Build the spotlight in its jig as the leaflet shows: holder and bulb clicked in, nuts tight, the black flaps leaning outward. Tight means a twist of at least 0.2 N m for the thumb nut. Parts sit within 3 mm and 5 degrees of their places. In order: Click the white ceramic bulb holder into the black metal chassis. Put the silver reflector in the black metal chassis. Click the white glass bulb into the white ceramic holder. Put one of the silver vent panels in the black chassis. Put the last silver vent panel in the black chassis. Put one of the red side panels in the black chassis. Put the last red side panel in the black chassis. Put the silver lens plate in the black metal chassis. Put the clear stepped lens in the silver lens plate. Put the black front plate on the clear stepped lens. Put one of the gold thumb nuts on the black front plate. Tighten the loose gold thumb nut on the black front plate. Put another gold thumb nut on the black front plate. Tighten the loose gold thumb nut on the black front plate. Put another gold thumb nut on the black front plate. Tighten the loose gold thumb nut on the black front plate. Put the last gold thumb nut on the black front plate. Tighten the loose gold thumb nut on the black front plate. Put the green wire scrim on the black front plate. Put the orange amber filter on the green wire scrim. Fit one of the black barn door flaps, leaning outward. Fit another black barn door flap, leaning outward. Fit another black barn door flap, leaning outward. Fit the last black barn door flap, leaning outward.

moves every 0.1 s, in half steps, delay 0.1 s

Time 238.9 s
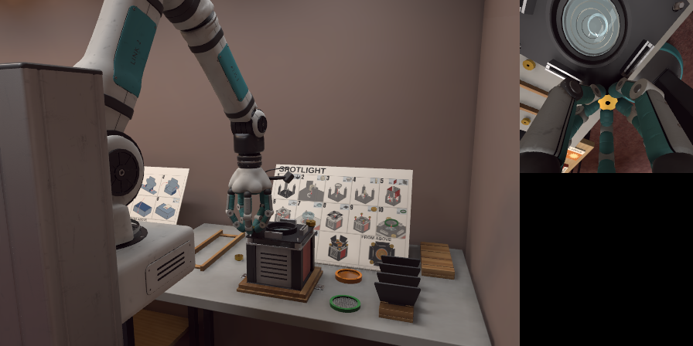C510 R493576491500600500432500426021t500485645i517495646m511516646r489516646l484495646e455443428

hold
hold
hold
R499500498500518500500t500512493i477510484m484478483r517482485l520508487
R499500498500538500500t500515491i474511480m482475479r519479482l524509483
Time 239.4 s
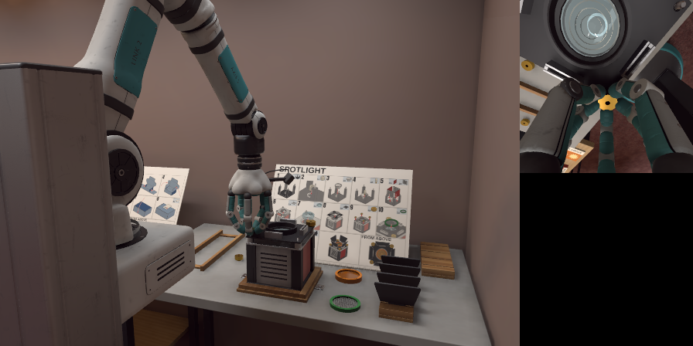C510 R493576491500600500431500427021t500485645i517495646m511516646r489516646l484496646e455443428

R501498498500568500500i473511480m481475479l525508483
R501498498500594500500
R499498498502606499500t501516490i473511479m480477479r518479482
R500498500502608499500
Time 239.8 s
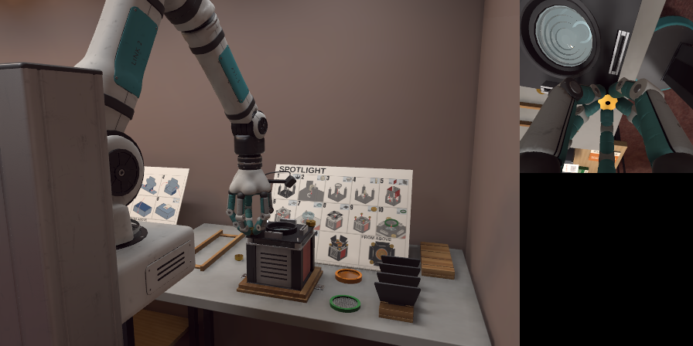C510 R493576490500600499406500465020t500485645i517495646m512515646r489516645l484496646e455443428

R500498500500610500500
R500498500500610500500
R500498500502608499500
R501498502502606499500
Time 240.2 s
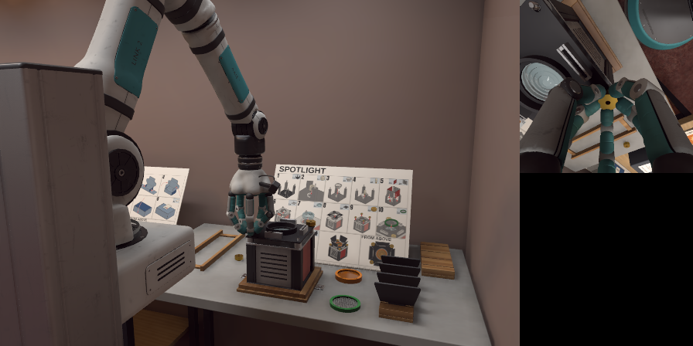C510 R493577490500600499414500552020t500485645i517495646m512515646r490516645l484496646e455443428

R501498502502606499500
R501498502500604500500
R501498502500604500500
R501498504502604499500
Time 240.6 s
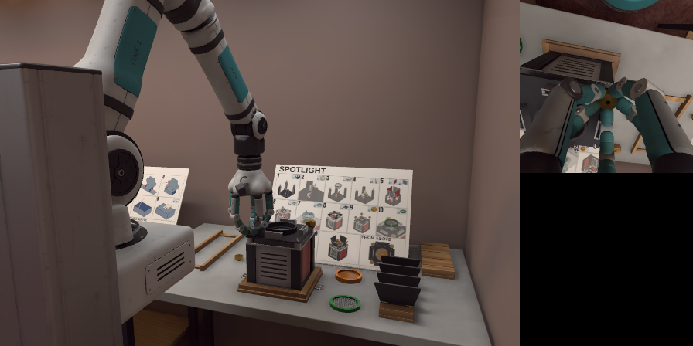C510 R493577490500600499475501597020t500484645i517495646m512515646r490516645l484496646e455443428

R503498503502604499500
R503498503502604499500t501516490m479478479l524507483
R503498503502606499500
R505498503502606499500
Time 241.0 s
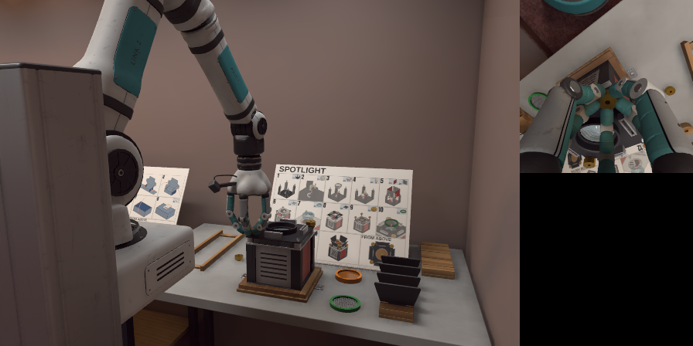C510 R492577490500600500541500591019t500484645i517495646m512515645r490515645l485495646e455443428

R505496503502604499500
R505496503502604499500
R505498503502604499500
R506496500502604499500
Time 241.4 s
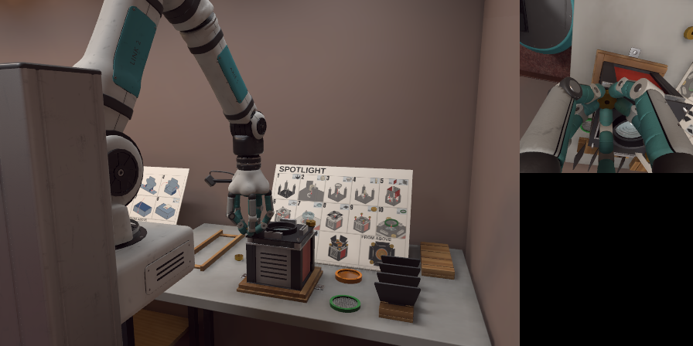C510 R492577490500600500593500537019t500483646i517495646m511515645r489515645l484494646e455443428

R506496500500604500500
R506496500499604498500t501517489i472510479m480478480r518481483l525510483
R506496500501604498500
R504496501502604499500
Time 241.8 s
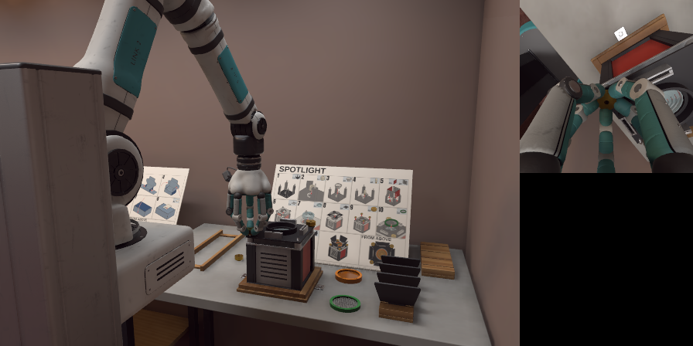C510 R492577490500600499592500462019t500483646i517495646m511515645r489515645l484494646e455443428

R506496500502604499500
R506496498499604498500
R504496499499604498500
R504496499502606499500
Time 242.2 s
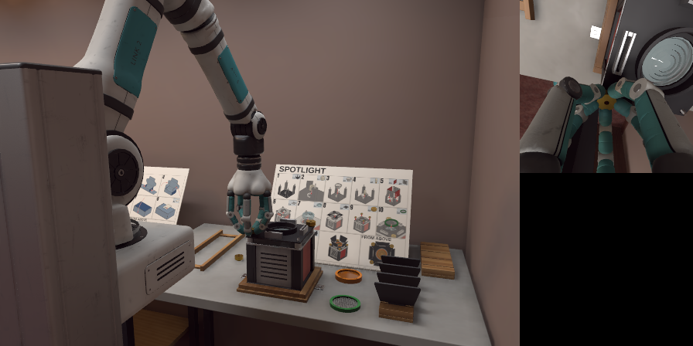C510 R492577490500600499540499408020t500484645i516495645m510515645r488515645l484494646e455443428

R504496499502608499500t501516491i473510480m482478481r520481483l525509482
R504496499502586499500
R502496499499542498500
hold
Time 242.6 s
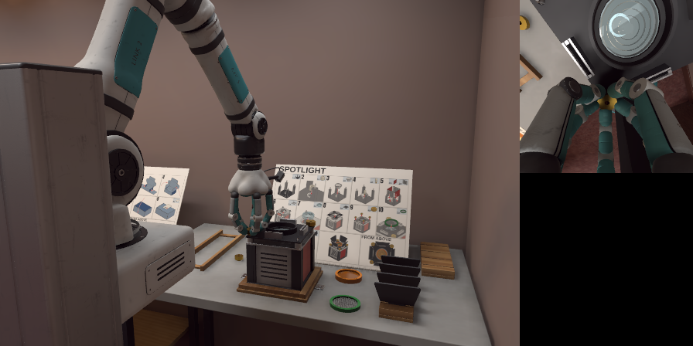C510 R493577491500600500465500406020t500484645i516494645m510516646r488515646l484495646e455443428

R502496499500500500500
hold
Rt501516491i474512480r520480482
Rt500508495i486506491m490488491r511489492l513505492
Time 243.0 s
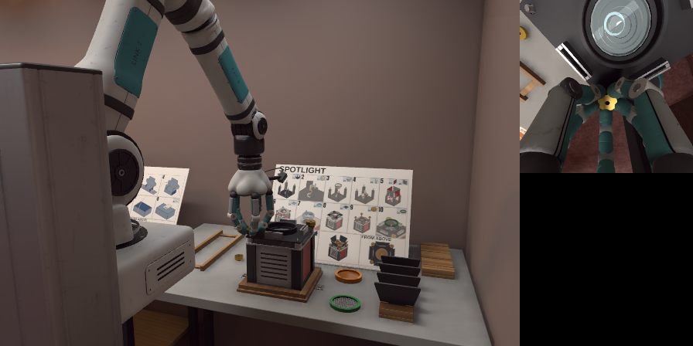C510 R493577491500600499464499407020t500485645i516494645m511516646r488515646l484495646e455443428

Rt500500499i499500500m500499500r500499500l501500500
R501496498502498499500t500499500i500499500m500501500r500501500l499500500
R501498498502496499500i500499500
R501498498500490500500t500499500i500500499m500500499r500500499l500500499
R501498498500480500500i501500499m500500499r500500499l500500499
